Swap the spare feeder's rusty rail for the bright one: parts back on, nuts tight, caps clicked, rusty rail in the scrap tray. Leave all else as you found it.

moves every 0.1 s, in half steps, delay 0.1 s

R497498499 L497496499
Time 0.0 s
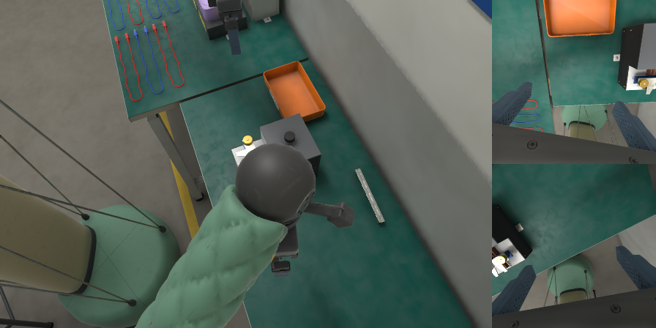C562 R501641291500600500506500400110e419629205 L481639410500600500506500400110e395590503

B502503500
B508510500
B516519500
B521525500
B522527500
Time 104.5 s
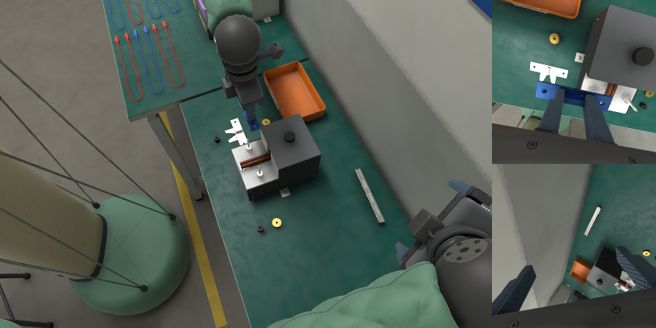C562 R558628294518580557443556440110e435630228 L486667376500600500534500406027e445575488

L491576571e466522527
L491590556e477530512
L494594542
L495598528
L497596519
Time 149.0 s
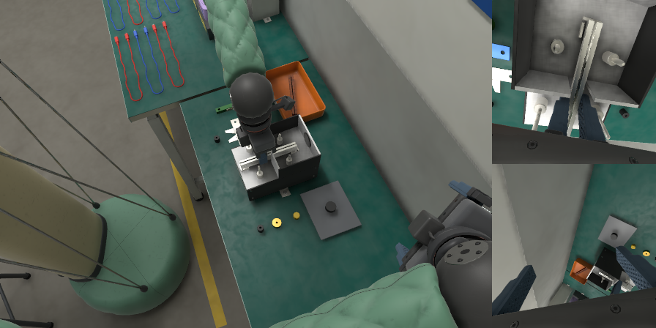C562 R558628294518580557443556440110e435631228 L493687354504599489533489406014e450590472

L495504504508500503500
L496504502512500503500
L498504501515500505500
L499502498513500505500
hold
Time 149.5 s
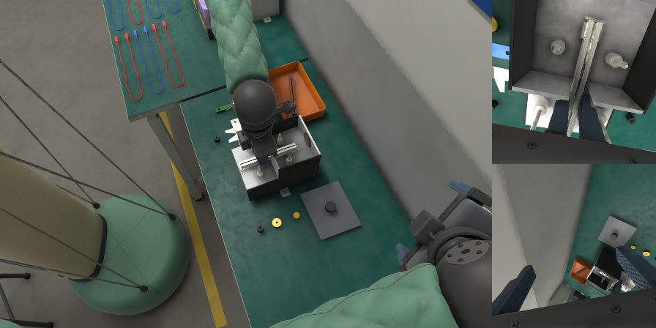C562 R558628294518580557443556440110e435631228 L493688354501600497534497406014e452590468

L498498501503500501500
hold
hold
L498498501500500500515
hold
hold
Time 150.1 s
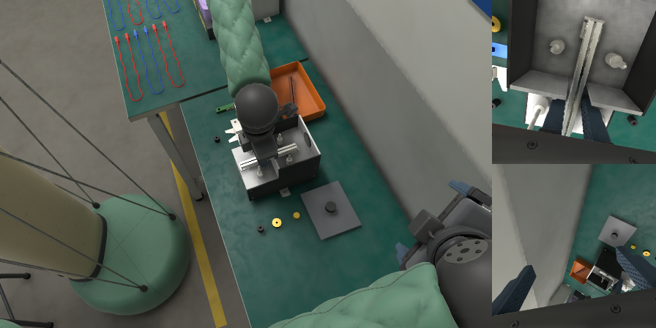C562 R558628294518580557443556440110e435631228 L493688353500600500534500406029e454589466

L499498503
L499490503
L497476503
L497456503
L495438504
L490426513
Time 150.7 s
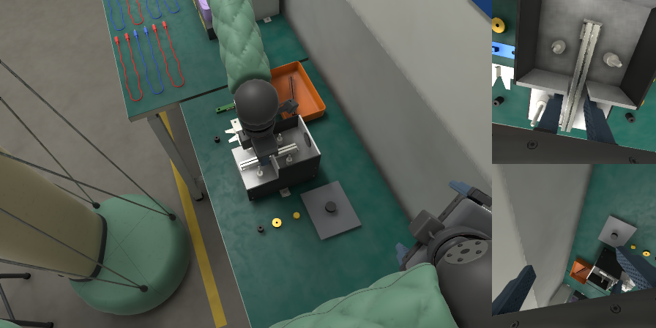C562 R558628294518580557443556440110e435631228 L493684354500600500534500406029e454587467

L484426533
L473446559
L463476583
L455508598
L452530603
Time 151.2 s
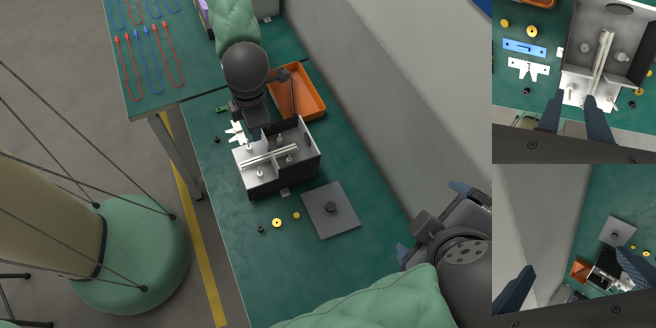C562 R558628294518580557443556440110e435631228 L488670364500600500534500406029e450579480

L455544598
L456552597
L456560595
L457562592e443508550
L457562588e447506544
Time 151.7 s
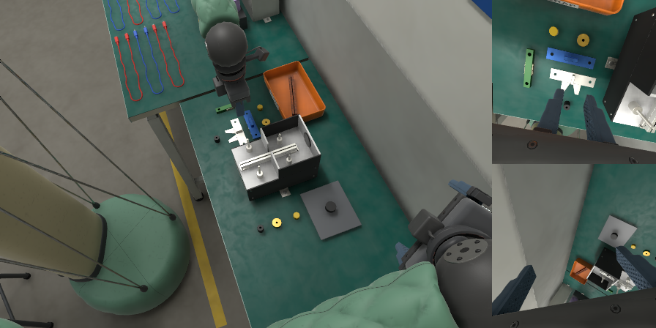C562 R558628294518580557443556440110e435631228 L477682390500600500534500406029e433581499

L462558579
L469550565
L478536544
L488518523
L495506509
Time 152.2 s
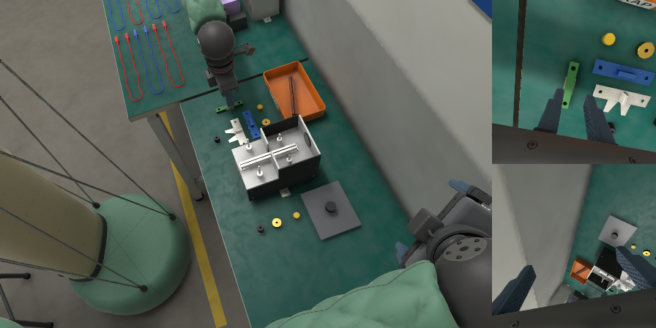C562 R558628294518580557443556440110e435630228 L469696409500600500534500406029e420582509

hold
hold
hold
L497506497500500500497
L497518497
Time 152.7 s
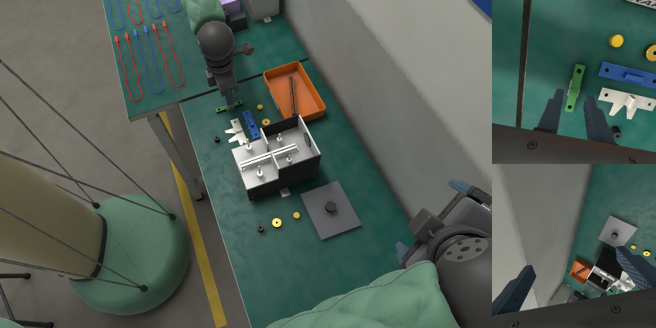C562 R558628294518580557443556440110e435630228 L468697410500600500534500406029e419582510

L495532498
L495538498
L497534499
L498524501
L497512499
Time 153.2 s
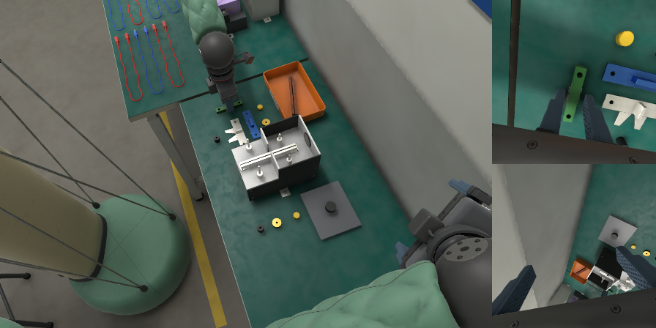C562 R558628294518580557443556440110e435630228 L468705409500600500534500406026e420587508

hold
hold
hold
L500498500500500500475
hold
hold
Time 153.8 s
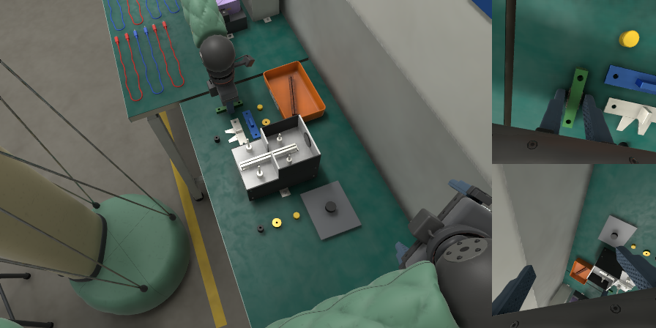C562 R558628294518580557443556440110e435630228 L468707409500600500534500406022e420588507

L497496499
L497488499
L497476499
L503456492499494498500
L511434480500484500500e517480495
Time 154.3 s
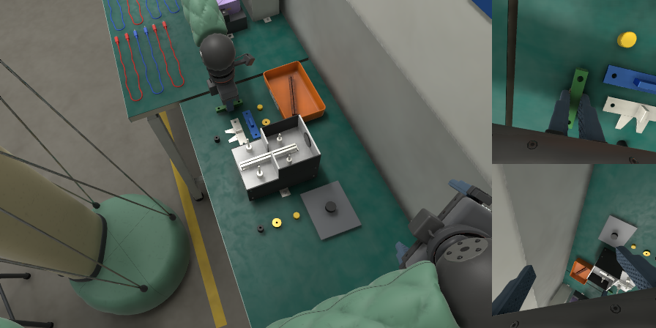C562 R558628294518580557443556440110e435630228 L468705409500600500534500406013e419587508

L525422466502470499500e529482486
L537424449500458500500e538492473
L544432440500448500500
L550436433500442500500
L552444432500440500500
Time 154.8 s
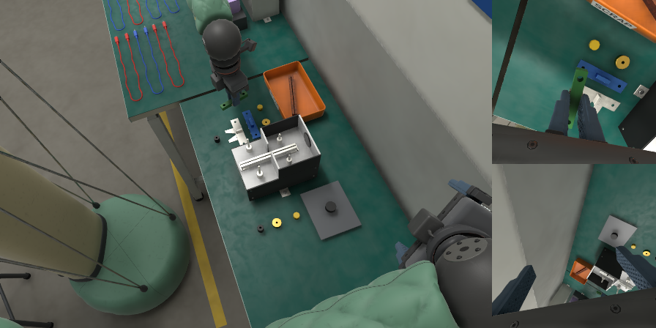C562 R558628294518580557443556440110e435630228 L475688400500600500560500420013e425583505

L551448431500440500500
L551452431500438500500
L551456431502436499500
L555460429502436499500
L554466427499436498500e554516427
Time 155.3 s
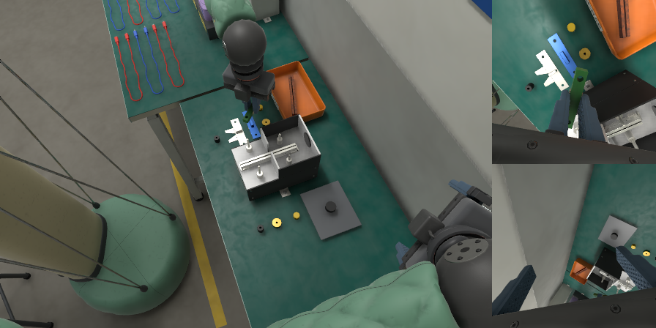C562 R558628294518580557443556440110e435630228 L489675382499600500593501463013e437587492

L554474427499436498500
L555484429499434498500
L551498435500440500500
L537518449502454499500
L523528468501468497500
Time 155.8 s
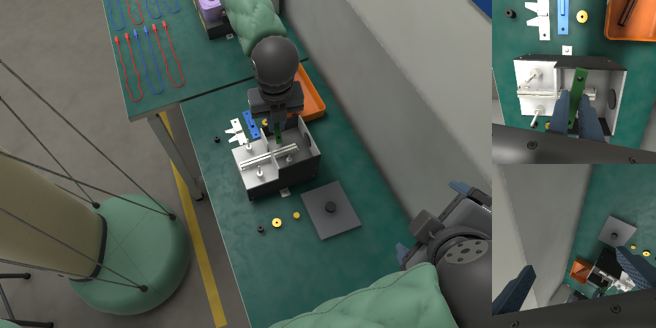C562 R558628294518580557443556440110e435630228 L504671363499600500598501519013e448592474

L510532487499484498500
L502524499
hold
hold
hold
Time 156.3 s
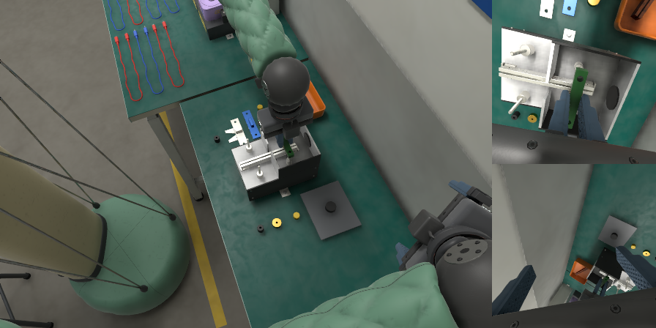C562 R558628294518580557443556440110e435631228 L507677358500600500594500533013e449596468

hold
hold
hold
L497498503
hold
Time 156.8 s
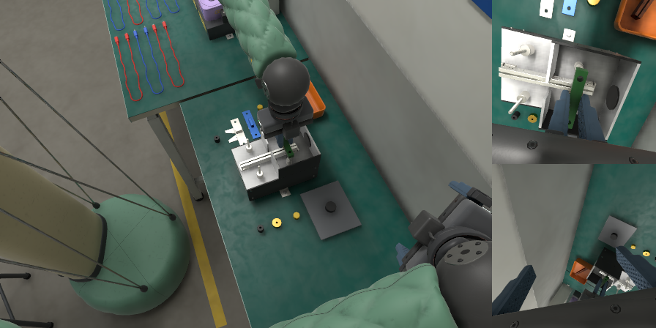C562 R558628294518580557443556440110e435631228 L507677358500600500594500533013e449596468

L497498503
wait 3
L496500502
L497502503
L497506503
L499508503
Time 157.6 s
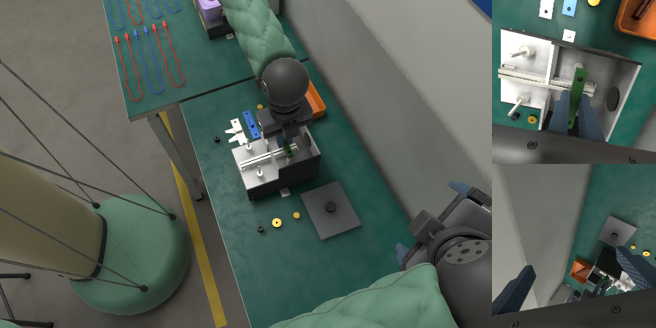C562 R558628294518580557443556440110e435631228 L507678359500600500594500533013e449597469

L498510501
L498508501
L496508502
L496508502
L498510501
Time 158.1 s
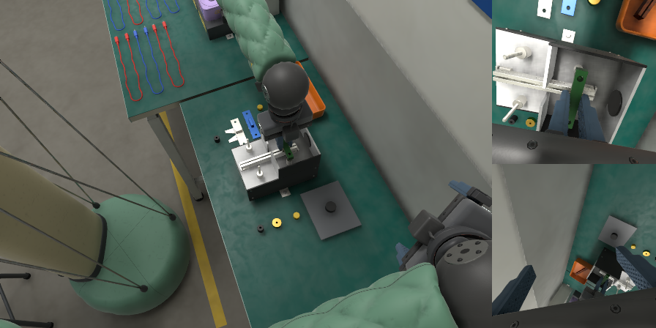C562 R558628294518580557443556440110e435631228 L507681359500600500594500533013e449598468

L498510501
L498508501
L499508503
hold
L497502503
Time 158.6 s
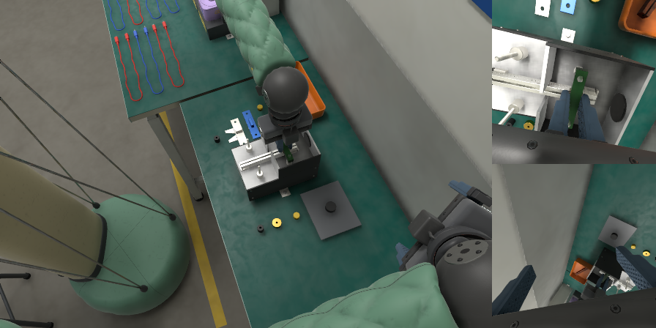C562 R558628294518580557443556440110e435631228 L507684359500600500594500533013e448599467

hold
hold
L496500502500500500513
hold
hold
hold
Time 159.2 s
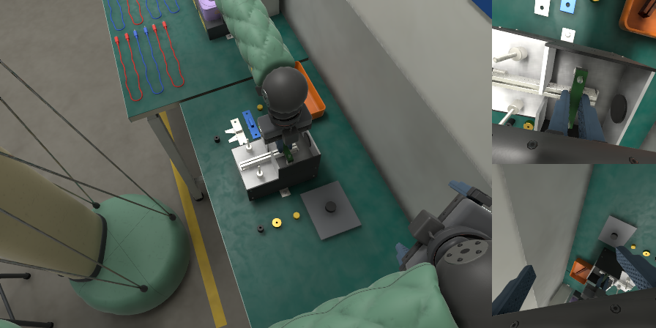C562 R558628294518580557443556440110e435631228 L507684359500600500594500533019e448600468

L498492501
L498480501
L498464501
L499448498500504500500
L500438489500516500500
